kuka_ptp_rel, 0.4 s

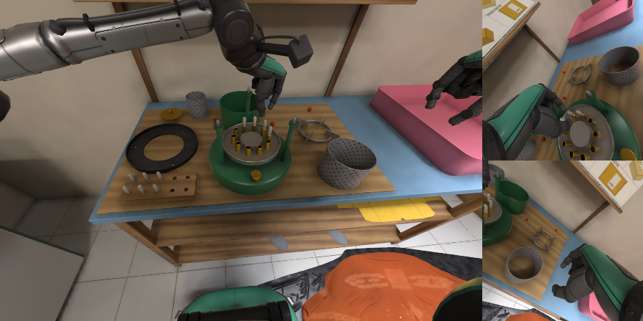R joints -9 74 56 119 82 -94 16, 401 -432 272, -1 0 -100, 100 -1 -1, 24, tips 15 20 125, 15 73 126, 7 43 74, -10 40 66, -21 39 59. L joints 109 19 -87 95 76 -62 35, 512 -110 221, 7 -2 -100, -70 72 -7, 9, tips 16 -29 124, 15 -65 125, 7 -43 74, -10 -40 66, -21 -39 59. Torso joints 221. Base. Head -6 40. Camera 148 -7 449, 66 -8 -75, -10 -100 2

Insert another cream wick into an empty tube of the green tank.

R: PTP_REL {A1 0.16, A2 0.03, A3 0.23, A4 -0.12, A5 0.16, A6 -0.21, A7 -0.10}
R: GRIP(23.6)
L: PTP_REL {A1 1.28, A2 15.17, A3 3.94, A4 10.00, A5 7.73, A6 -3.20, A7 -7.55}
SET_torso({t1 -1.4})
